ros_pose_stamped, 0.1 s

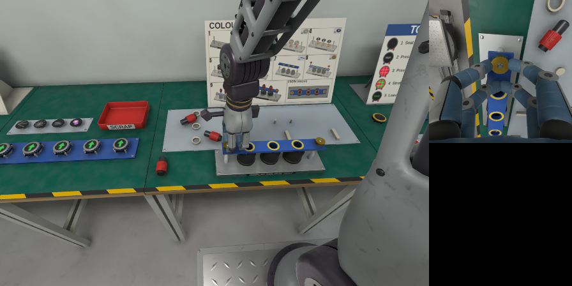R 651 105 104, 0 0 -100, 100 8 0, 20, tips 18 -18 146, 18 18 146, -18 5 141, -18 -5 141. Base. Head -4 51. Camera 298 185 546, 63 -4 -78, -7 -100 0
pose: {position: {x: 0.6507, y: 0.1046, z: 0.1042}, orientation: {x: 0.677, y: 0.736, z: 0.000, w: 0.002}}
gripper: {position: 0.0202}
thumb: {thumb_x: 0.0180, thumb_y: -0.0180, thumb_z: 0.1461}
index: {index_x: 0.0184, index_y: 0.0182, index_z: 0.1462}
middle: {middle_x: -0.0184, middle_y: 0.0047, middle_z: 0.1414}
ring: {ring_x: -0.0184, ring_y: -0.0051, ring_z: 0.1414}
base: {forward: 0.0000, left: 0.0000, turn_left: 0.000}
head: {pan: -0.066, tilt: 0.887}

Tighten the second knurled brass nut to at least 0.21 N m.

pose: {position: {x: 0.6447, y: 0.1050, z: 0.1052}, orientation: {x: 0.802, y: 0.597, z: 0.000, w: 0.002}}
gripper: {position: 0.0054}
thumb: {thumb_x: 0.0181, thumb_y: 0.0101, thumb_z: 0.1321}
index: {index_x: 0.0184, index_y: -0.0209, index_z: 0.1242}
middle: {middle_x: -0.0184, middle_y: -0.0188, middle_z: 0.1274}
ring: {ring_x: -0.0184, ring_y: 0.0183, ring_z: 0.1273}
base: {forward: 0.0000, left: -0.0001, turn_left: 0.000}
